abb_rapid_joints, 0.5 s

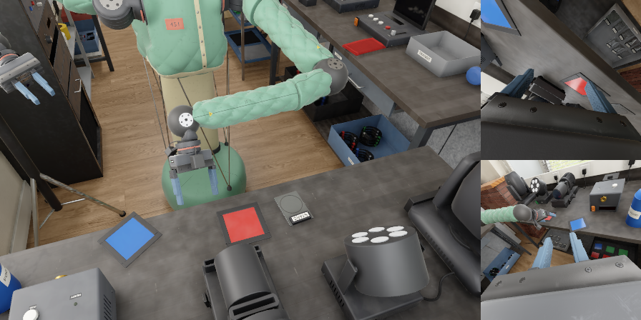R joints 43 121 -52 138 -6 12 -71, 533 -464 286, 76 53 -38, 54 -83 -10, 34. L joints 77 18 -86 103 36 -86 -73, 818 -128 65, 67 -4 -74, -27 92 -30, 100. Torso joints 675. Camera 1395 -175 788, -67 20 -72, 30 95 -2
T_ROB_R: MoveAbsJ [43.2,120.6,-51.7,137.8,-5.6,11.7,-71.0], vmax, fine, tool0;
T_ROB_R: g_MoveTo 34.3;
T_ROB_L: MoveAbsJ [76.8,18.3,-85.8,102.9,35.7,-85.6,-72.6], vmax, fine, tool0;
T_ROB_L: g_MoveTo 100.3;
Set_torso [675.0];

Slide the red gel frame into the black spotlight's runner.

T_ROB_R: MoveAbsJ [43.3,120.6,-51.8,137.8,-5.6,11.8,-71.0], vmax, fine, tool0;
T_ROB_L: MoveAbsJ [81.2,22.8,-87.0,94.2,51.2,-79.4,-101.9], vmax, fine, tool0;
